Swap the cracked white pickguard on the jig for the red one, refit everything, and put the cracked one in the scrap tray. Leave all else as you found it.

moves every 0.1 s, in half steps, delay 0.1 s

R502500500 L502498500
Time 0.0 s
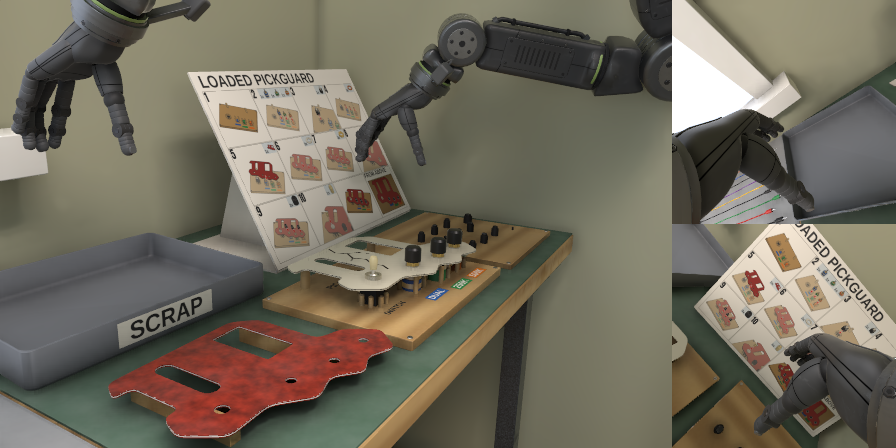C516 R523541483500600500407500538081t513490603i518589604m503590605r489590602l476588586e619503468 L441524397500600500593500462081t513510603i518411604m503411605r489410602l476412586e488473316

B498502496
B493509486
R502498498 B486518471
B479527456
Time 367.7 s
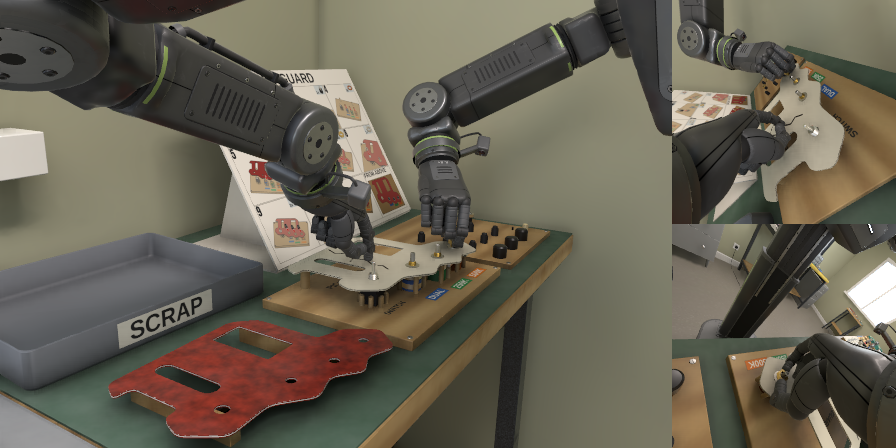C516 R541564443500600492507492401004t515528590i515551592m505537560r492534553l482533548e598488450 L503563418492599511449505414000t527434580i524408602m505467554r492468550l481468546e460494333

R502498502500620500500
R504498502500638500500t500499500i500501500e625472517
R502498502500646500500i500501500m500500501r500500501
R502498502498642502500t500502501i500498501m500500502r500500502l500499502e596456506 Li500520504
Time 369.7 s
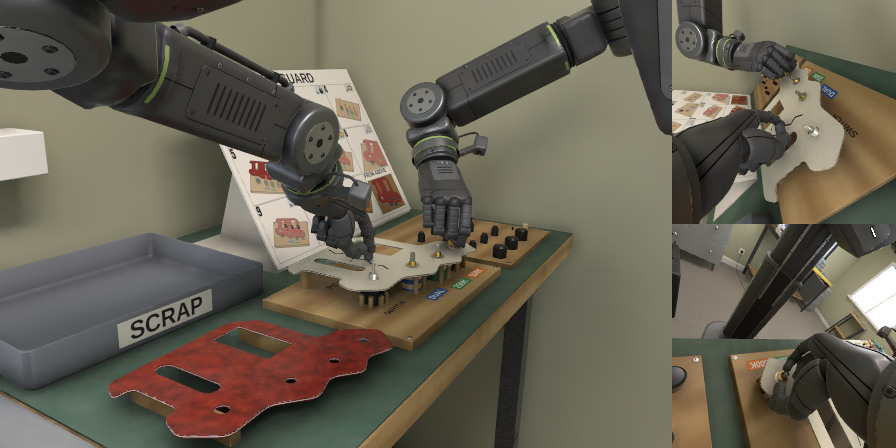C516 R541564442501600493511492401009t515524590i515554591m505537560r492534554l482533549e596488450 L503563418491599511449505414000t527434580i524408601m505467554r492468550l481468546e460494333

Ri500502500r500500501
R500500500500506500500r500500501
R500500500500512500500t500502501i500498501m500500501l500500501 Li500522505
R500500502500512500500t500504501i500496501
Ri500495500
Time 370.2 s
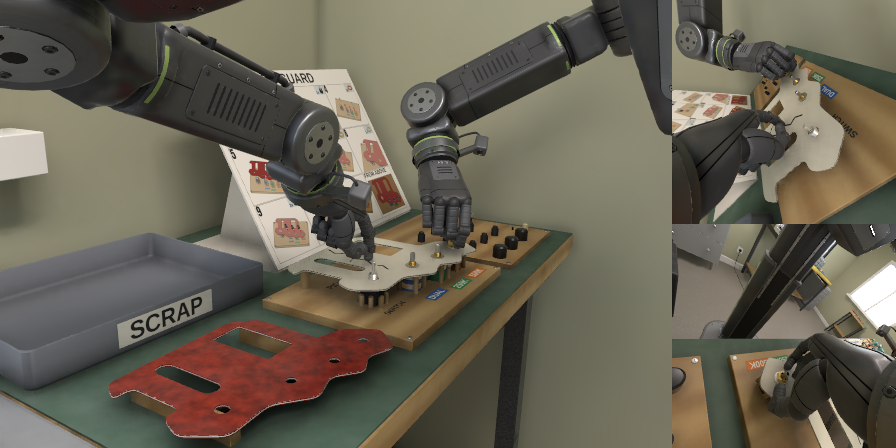C516 R541564442501600493509493401011t514523590i514556591m505537562r492534555l482533550e597488450 L503563418491599511449505414000t527434580i524408601m505467554r492468550l481468546e460494333

Rt501503500i501495500 Li500521505
Ri501495500
Rt500502500i500500499
Rt500500499i500501499
Ri500496498m500500499
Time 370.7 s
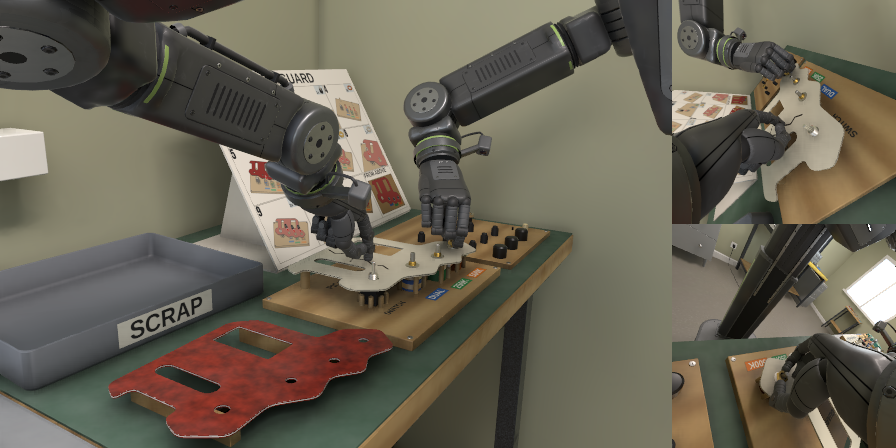C516 R541564443500600493505493400004t515527591i515551593m505537562r492534555l482533550e598488450 L503563418491599511449505414000t527434580i524407602m505467554r492468550l481468546e460494333

Rt500502498i501493498m500500498r500500498l501500498
Rt500505498i501491497m500500497
R500500500i501493497m500500497r500500497
Rt501506498i502493497m500500497l501500498
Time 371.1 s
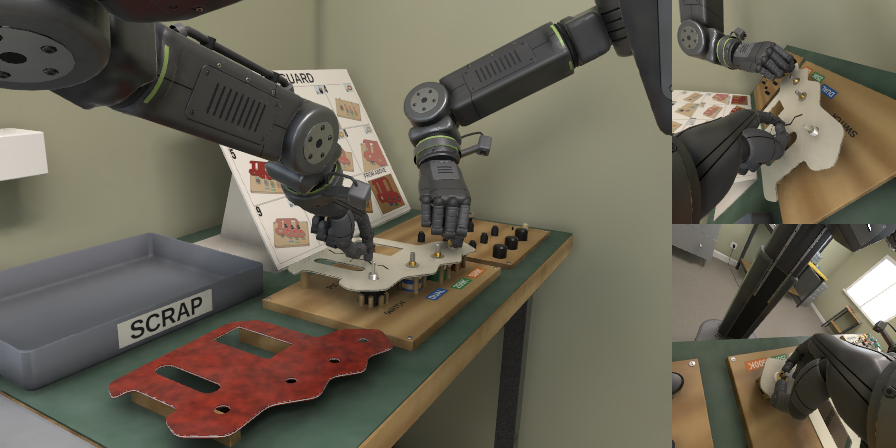C516 R541564442501600493505493400003t515528590i515550591m505537560r492534553l482533548e598488450 L503563417491599511449505414000t527434580i524407602m505467554r492468550l481468546e460494333

Rm500500497r500500498
Ri501493497r500500498l500500498
Rm500500497r500500498l500500498
Rr500500498
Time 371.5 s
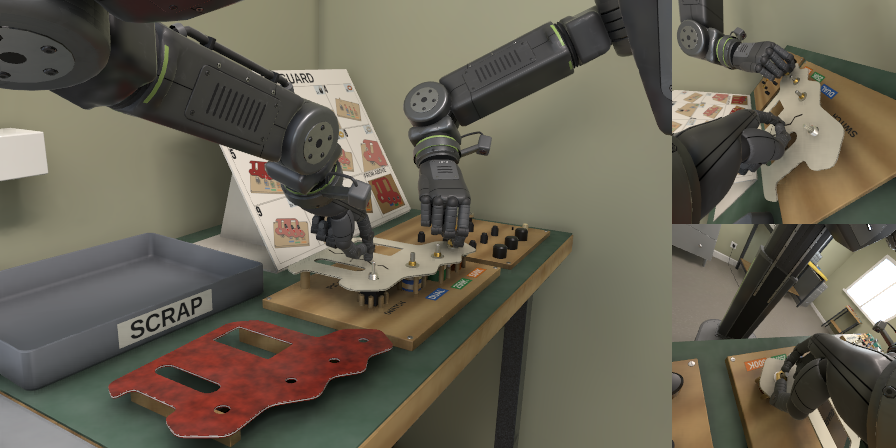C516 R541564442501600493505493400002t515528590i516550592m505537557r492534551l483533546e598488450 L503563417491599511449505414000t527434580i524407602m505467554r492468550l481468546e460494333

Li499521504
Rm500501498r499501498l500501498
hold
R500498500
hold
R500496500t500505498m500500499r500501499l500501499
R500494500
hold
R500492500
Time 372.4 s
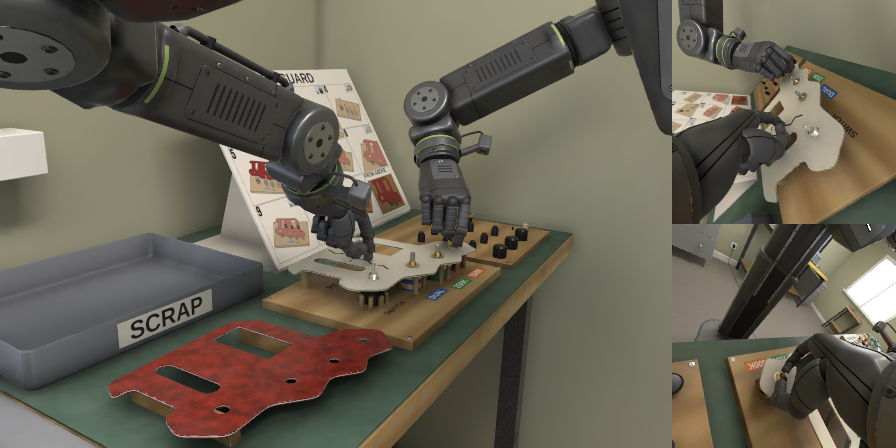C516 R541564442501600493505493400003t515528590i515549592m505538552r492535547l482535543e598488450 L503563418492599511449505414000t527434580i524408602m505467554r492468550l481468546e460494333

hold
R500490500
R500494500
R500494502
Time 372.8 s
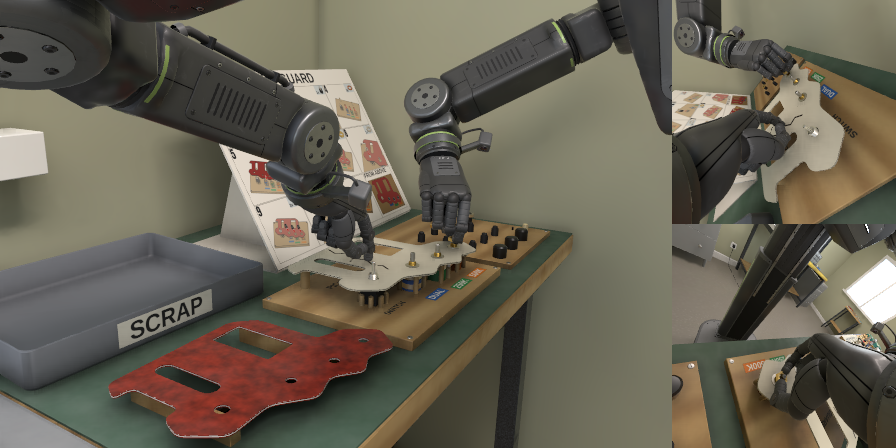C516 R541563442500600493505493400003t515528590i515549592m505538552r492535547l482535543e598487450 L503563418491599511449505414000t527434580i524408602m505467554r492468550l481468546e460494333

Li500521504
hold
R500498500
hold
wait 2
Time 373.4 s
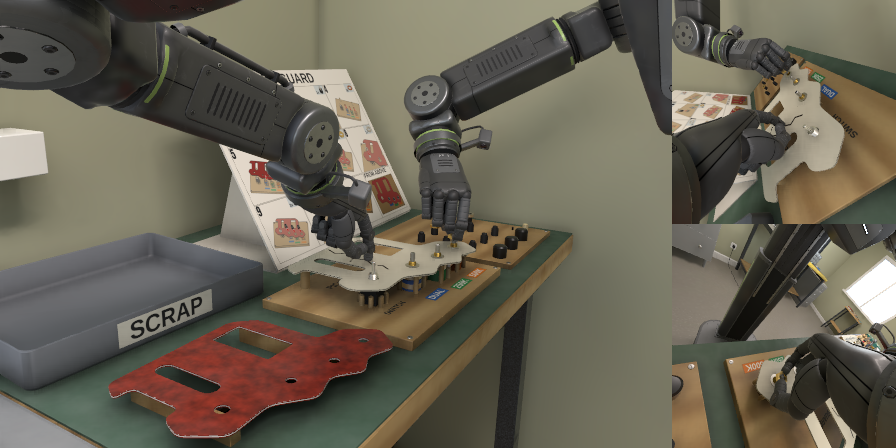C516 R541562443500600493505493400003t515528590i515549592m505538552r492535547l482535543e599487451 L503563418491599511449505414000t527434580i524408602m505467554r492468550l481468546e460494333

R500498500
R500494500
R500488500t501504498r500501499e498490502
R500484500e500484502
R502480500i501494497 Li500520503
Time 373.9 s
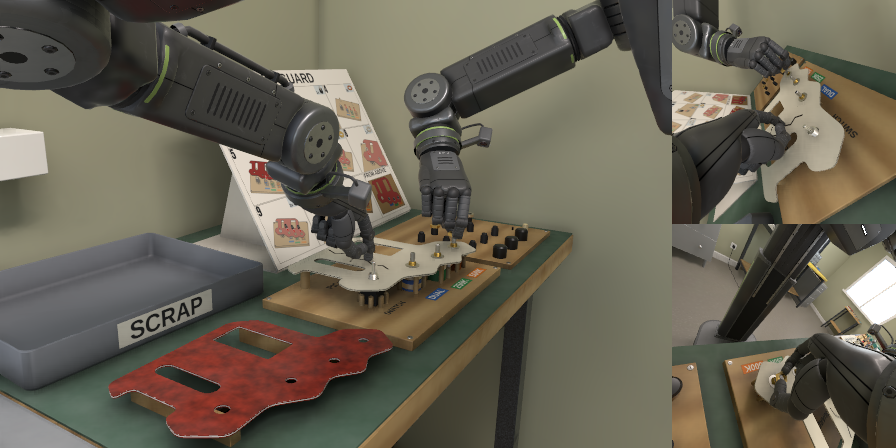C516 R541561443500600493506493400003t515527590i515549592m505538552r492535547l482535543e599486451 L503563418491599511449505414000t527434580i524408602m505467554r492468550l481468546e460494333

R502478500500504500500t500504498i501495497
R500478500500518500500
R500480502500538500500
R499480506508558499500t501506498
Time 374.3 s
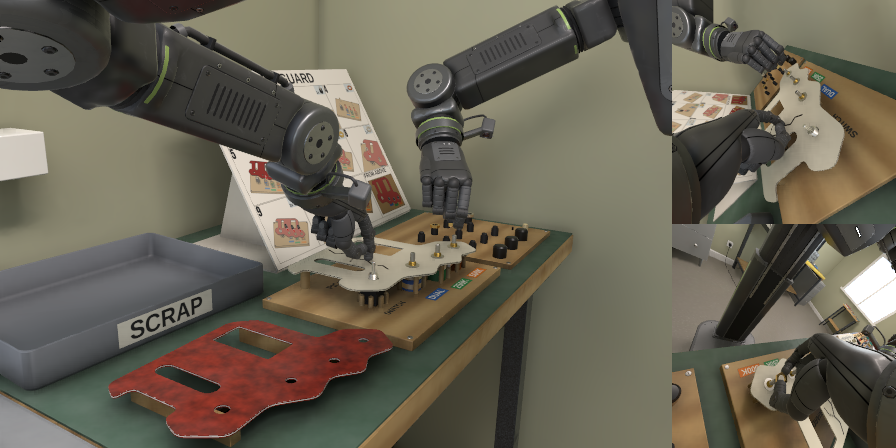C516 R541558443500600493503493400003t515527590i515548591m505538552r492536547l482535543e600483451 L503563418491599511449505414000t527434580i524408601m505467554r492468550l481468546e460494333

R498478516517574496500i501496499e561462512
R495480528525586491500e555446510 Li500520505
R492482541530596487500e542438506 Le505500515
R488486553532600481500e524440502 Li500520505e505508511
